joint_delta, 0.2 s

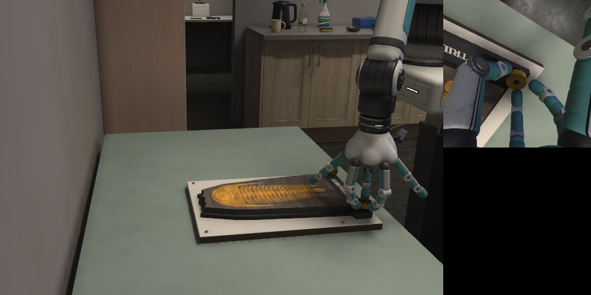R joints -48 32 124 0 24 -16, 345 314 902, 0 0 -100, 44 90 0, 35, tips 0 -25 146, 111 -36 131, 15 21 146, -15 20 146, -112 -36 131. Torso joints 762. Base. Camera 778 1144 1332, -15 -93 -34, -99 16 1

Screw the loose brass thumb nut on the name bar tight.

R501501498500501240500t500500500i501499498m500500500r500501500l499500499 B500500500
